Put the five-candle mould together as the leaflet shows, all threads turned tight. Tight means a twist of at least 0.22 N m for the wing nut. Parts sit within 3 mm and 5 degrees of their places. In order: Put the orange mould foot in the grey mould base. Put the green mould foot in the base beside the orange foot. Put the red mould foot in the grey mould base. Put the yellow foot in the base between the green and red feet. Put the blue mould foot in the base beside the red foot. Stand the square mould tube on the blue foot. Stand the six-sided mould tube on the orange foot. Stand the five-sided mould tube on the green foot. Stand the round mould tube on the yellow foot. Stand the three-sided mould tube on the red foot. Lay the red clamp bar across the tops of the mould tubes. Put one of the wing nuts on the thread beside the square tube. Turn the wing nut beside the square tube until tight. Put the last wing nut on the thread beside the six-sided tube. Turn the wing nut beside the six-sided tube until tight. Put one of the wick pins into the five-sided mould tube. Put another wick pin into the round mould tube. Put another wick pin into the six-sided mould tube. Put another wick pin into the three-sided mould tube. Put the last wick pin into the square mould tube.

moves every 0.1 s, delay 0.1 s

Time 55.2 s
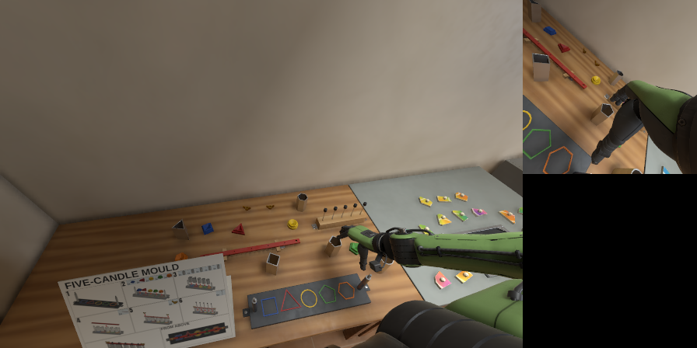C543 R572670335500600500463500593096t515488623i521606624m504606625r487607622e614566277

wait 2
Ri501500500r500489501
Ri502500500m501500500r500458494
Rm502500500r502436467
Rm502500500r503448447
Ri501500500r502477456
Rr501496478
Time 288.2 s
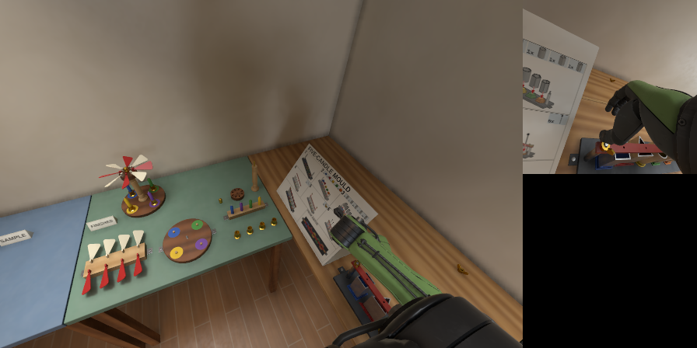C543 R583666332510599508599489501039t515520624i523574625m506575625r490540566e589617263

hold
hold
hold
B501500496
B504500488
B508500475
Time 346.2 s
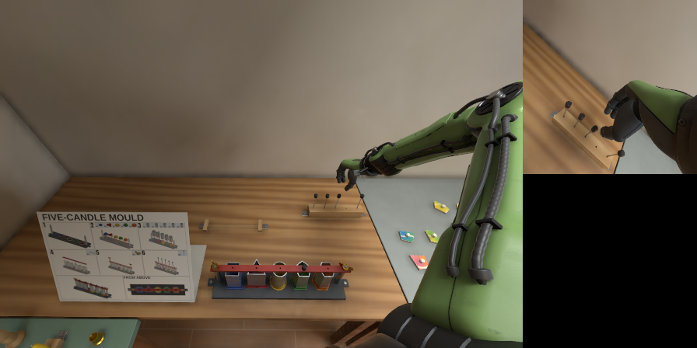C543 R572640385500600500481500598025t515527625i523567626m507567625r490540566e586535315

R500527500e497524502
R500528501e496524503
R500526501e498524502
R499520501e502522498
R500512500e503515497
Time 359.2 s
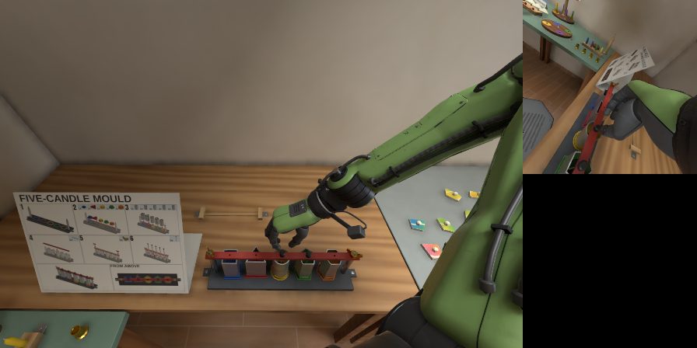C543 R511620319495600497400495504021t515529625i523565625m506565626r490540566e582517310

R515499546497512501500
R521502549497513501500
R525503548498513501500
R528504546498513501500
R531504544499514501500
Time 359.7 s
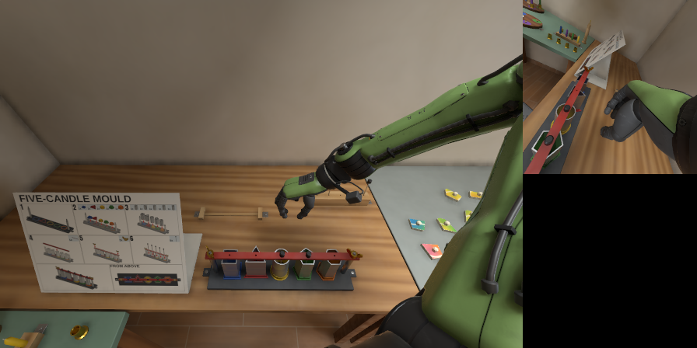C543 R521620342492600494403494525025t515527625i523567625m506567626r490540566e586521309

R534504541499514501500
R536504539499514500500
R539505537499514499500
R540505535500514499500
R542505532500514499500
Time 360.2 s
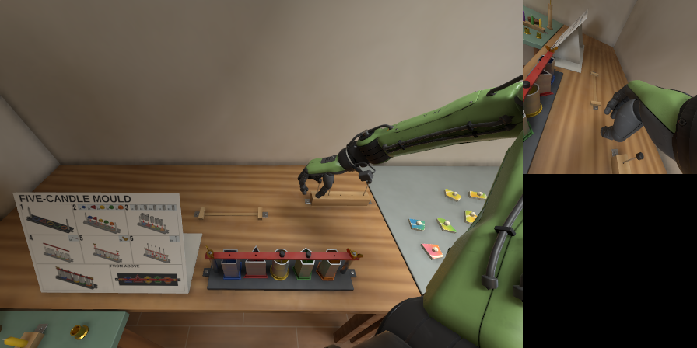C543 R542623364490599494414494550025t515527625i523567625m506567626r490540566e591528308

R544504530500515498500
R545504528500515498500
R546504526501515497500
R547504522501515497500
R549504520500515497500
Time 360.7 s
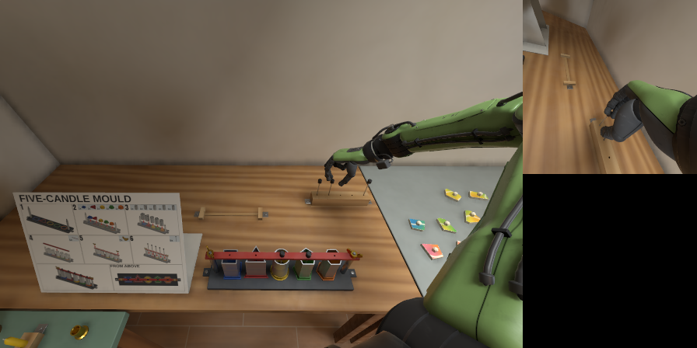C543 R566625378492600496430497571025t515527625i523567625m506567626r490540566e594534307

R550505517500515497500
R550506514501515496500
R546507511501514496500
R540507507501513496500
R529508504501510496500
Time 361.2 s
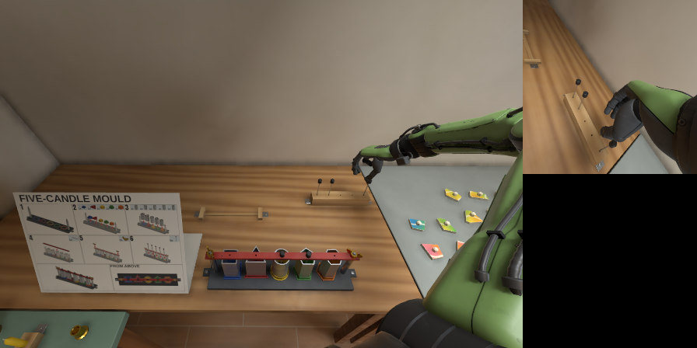C543 R588627384496600498448499586025t515527625i523567625m506567626r490540566e596539306

R518509502501507496500
R508506501
R502503500
hold
hold
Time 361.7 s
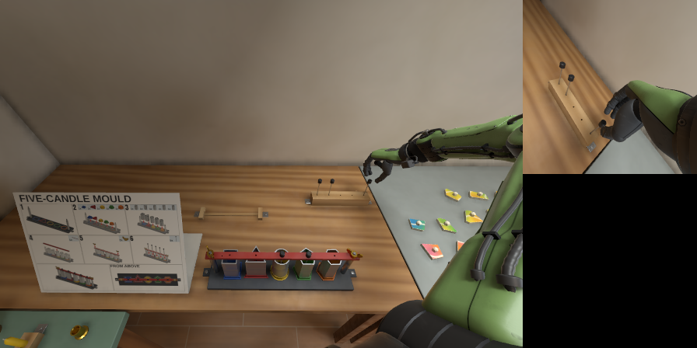C543 R595630385500600500456500590025t515527625i523567625m506567626r490540566e597541306

hold
hold
hold
R499500500
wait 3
R500502500
R500507500e500508500
R500513501e500513500
R500513501e500512500
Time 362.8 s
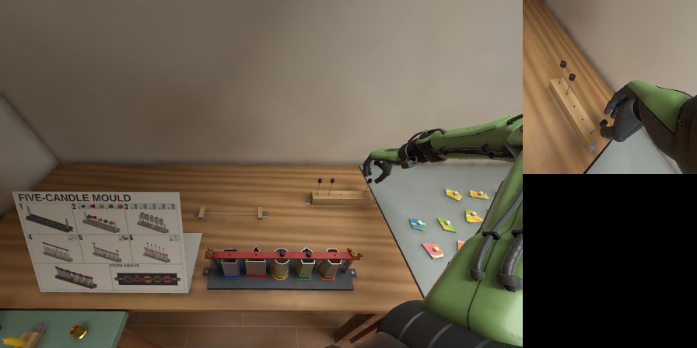C543 R595630385500600500456500590025t515527625i523567625m506567626r490540566e597542306

R500507501
hold
hold
hold
hold
